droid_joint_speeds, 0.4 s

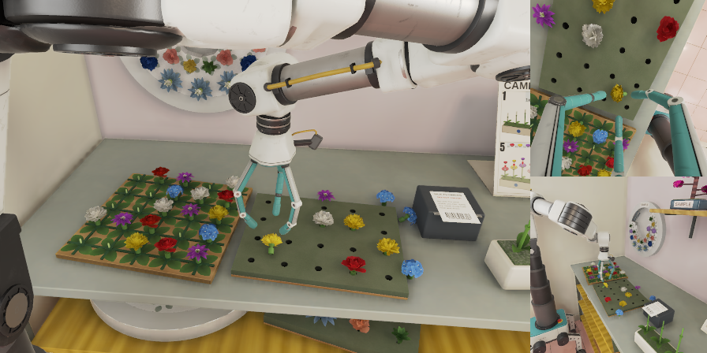R joints 73 66 -106 125 64 -69 -101, 420 -287 94, 0 1 -100, -97 23 0, 55, tips 0 -34 200, 29 17 199, -29 17 199. Torso joints 461. Base. Camera -249 -329 604, 85 7 -52, 9 -100 1

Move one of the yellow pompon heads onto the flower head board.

[-0.02, 0.00, 0.02, 0.00, 0.00, -0.01, 0.20, 0.68, 0.000, 0.000, 0.000, 0.000, 0.000, 0.000, 0.000, 0.000, 0.000, 0.000, 0.000, 0.000, 0.000]
